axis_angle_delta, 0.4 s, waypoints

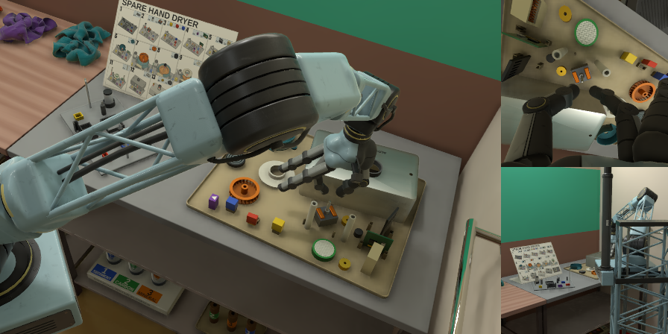R 786 2 975, -5 3 -100, -87 49 6, 17, tips 0 -21 176, 30 125 157, 0 19 178, -30 125 157. Base. Camera 196 -561 1823, 37 59 -72, 89 -44 9

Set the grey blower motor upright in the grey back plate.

position: 0.1 -0.1 -5.4; rotation: -0.33 0.33 0.88 0.4; gripper: 1.7; thumb: 0.0 0.0 0.0; index: 0.0 0.0 0.0; middle: 0.0 0.0 0.0; ring: 0.0 0.0 0.0
base: 0.0 0.0 0.0
